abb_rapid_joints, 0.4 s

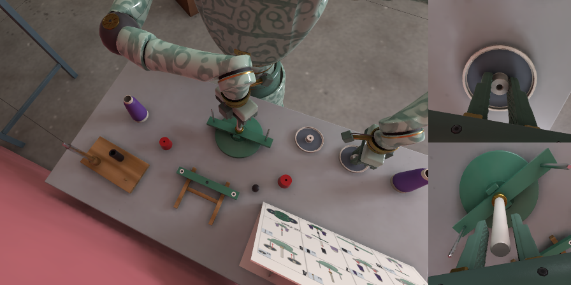R joints 93 0 -91 94 115 -107 -25, 407 80 134, -2 2 -100, 45 90 1, 30. L joints 92 91 -116 116 92 -68 -41, 337 454 18, 0 -1 -100, -100 1 0, 20. Torso joints 242. Base. Camera 701 192 748, -31 -22 -93, -41 91 -8
T_ROB_R: MoveAbsJ [92.7,0.3,-90.8,94.5,115.5,-107.3,-25.1], vmax, fine, tool0;
T_ROB_R: g_MoveTo 30.4;
T_ROB_L: MoveAbsJ [92.4,90.8,-115.7,116.5,91.5,-68.3,-41.3], vmax, fine, tool0;
T_ROB_L: g_MoveTo 20.5;
Set_torso [241.8];
Set_base [0.0,0.0,0.0];

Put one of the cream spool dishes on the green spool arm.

T_ROB_R: MoveAbsJ [86.7,0.3,-84.6,94.7,114.4,-116.3,-73.6], vmax, fine, tool0;
T_ROB_L: MoveAbsJ [92.5,91.0,-115.6,116.9,91.4,-68.6,-40.9], vmax, fine, tool0;
T_ROB_L: g_MoveTo 11.0;
Set_base [0.0,0.2,0.0];
